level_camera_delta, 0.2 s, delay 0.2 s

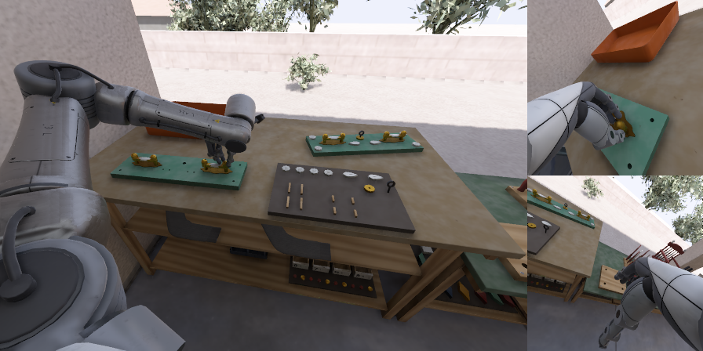R 613 227 82, 0 100 0, 49 0 87, 104, tips 9 -10 133, 25 112 135, 7 113 135, -11 113 131. L -135 415 596, 0 100 0, 78 0 -63, 22, tips 15 -31 134, 25 -69 135, 7 -70 135, -11 -44 72. Base. Head 29 39. Camera 481, 0 63 78, 100 0 0

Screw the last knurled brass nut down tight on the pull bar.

R500500500 L500500500500500500490t501497500i500505500m500507500r500500500 B500500500 E499500
